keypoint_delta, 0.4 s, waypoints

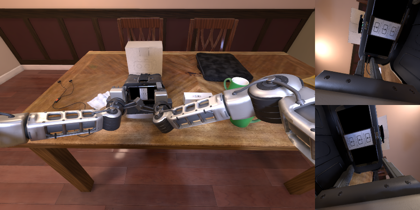R 5 373 503, -8 17 98, -1 -99 17, 83. L -151 355 499, -1 17 99, 0 99 -17, 15. Head -1 42. Camera 448, 0 66 75, 100 0 0

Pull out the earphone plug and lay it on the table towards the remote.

R500500500500477505500524497 L498500500500485503500515497 E501500
